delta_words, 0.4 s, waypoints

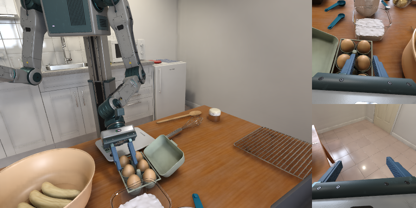R -806 164 497, 0 50 -87, -100 -6 -4, 110. L -102 370 448, 35 63 -70, -89 0 -45, 42. Camera 432, -1 35 94, 100 2 0

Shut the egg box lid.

R right 0 tipaway 0 L up 52 tipaway 0
